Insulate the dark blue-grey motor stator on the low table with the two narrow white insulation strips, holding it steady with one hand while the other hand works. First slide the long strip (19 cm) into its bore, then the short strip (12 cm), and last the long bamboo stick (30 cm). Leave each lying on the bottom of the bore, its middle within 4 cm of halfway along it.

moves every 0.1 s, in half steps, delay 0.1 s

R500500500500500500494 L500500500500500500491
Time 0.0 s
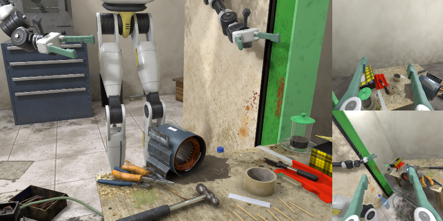C518 R428531518596507474473529408124e319454557 L586527514510507401402518492124e561475653

R509500489502502504500 L489500488505500504500e510498498
R524498473503504513483 L473502470511502509477e519498490
R541496456506508521500 L454504449517502514500e512504479
R552496442508512528486 L439506435523502516480
R559496434509512530500 L429506429526502519500
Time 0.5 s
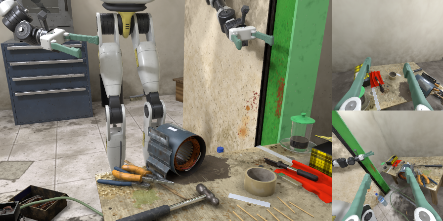C518 R435530511594518470466529411104e318453555 L579527506508517402401511494098e563476650

R560496433510512532486 L426506426528502520480
R560494433510512532500 L426504426527504517500
R560494433510514532485 L429504426527506517482
R558496432509514533500 L429506426527506517500e488524420
R557496433511512534485 L429506426527506514484
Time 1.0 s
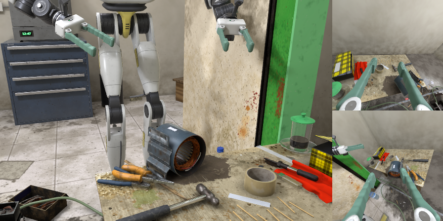C518 R452529492580547462447524418074e324457546 L559529486500541409400495498061e561481635

R557496433512512533500 L427506428528506513500
R557496433510512532486 L429502426528506513486
R559496434509512533500 L427504428528506513500e477504389
R559494434509514533486 L427504428527508512487e470500385
R557494433510514532500 L429504429525508510500e467492383
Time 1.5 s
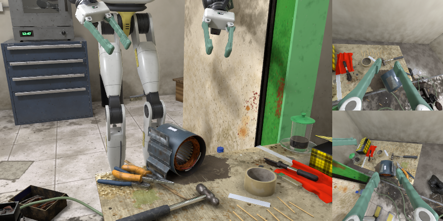C518 R468527474558571459433513427050e344468530 L539530466489562422401483500037e556485608

R557496433512512533486 L429506432526508509492e464484380
R556492432510512532500 L438502439524508509500e465478391
R555494436509512533492 L453502454519506508500
R547494448510512529500 L472502474512504504500
R540492463508508522500 L489498491
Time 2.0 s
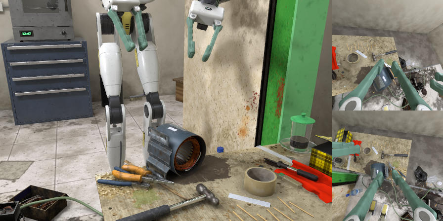C518 R483525456530587461423498436026e382472511 L523531450480575437403476502024e547481579

R524498481504504514500 L499500502
hold
R498500499
L498500499
hold
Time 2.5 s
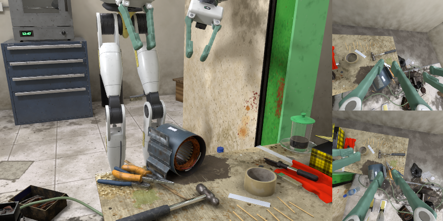C518 R487525452522590463421493438026e399469508 L523531450479576438403475502024e547480576

R500508503502500501500 L502506501
R499520504e502512494 L499518504502500501500e528508497
R499532504502500501500e500526484 L498534506e546520494
R496546505e498542480 L501546506e550536492
R502546501500500500500e499546476 L499544502500500500500e547540490
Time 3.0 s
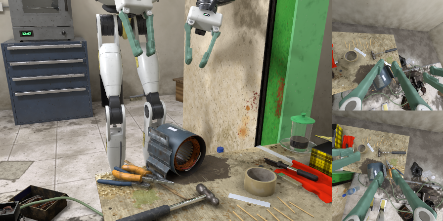C518 R487531453521591464421493438026e399472506 L522537451479577439403475502024e552482576

R499552502e498546477 L499552502502500501500e543542489
R501548498e496544479 L498550499e536540488
R501544498e501546483 L501542498e530540491
R501538498e506546487 L501536498e525542492
R500536497e504546488 L501536498e522542492
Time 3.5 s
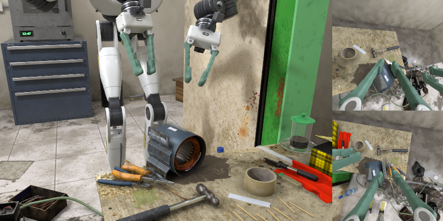C518 R487544454521591464421493438026e398485501 L522550451479577439403475501024e562494573

R500538497e504544488 L500538500e522540492
R500538500e506544489 L501536498e519540492
R501536498e504542488 L500536497e518538494
R501538498e502540488 L501538498498500499500e518536494
R501536498e502538488 L501536498e518536494
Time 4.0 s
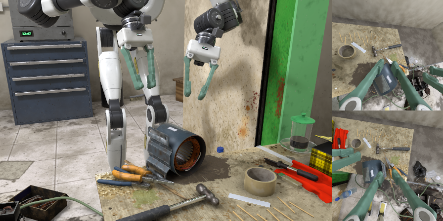C518 R487555453521591464421494439026e399497498 L522561451479577439403475501024e568505571

R501536498e502538488 L498536499e516536493
R500538497e499538489 L500538497e518534491
R500538497e497536487 L501538498e516534493
R501536498498500499500e497534487 L503534497e516532493
R501536498e499534486 L500536497e516532493
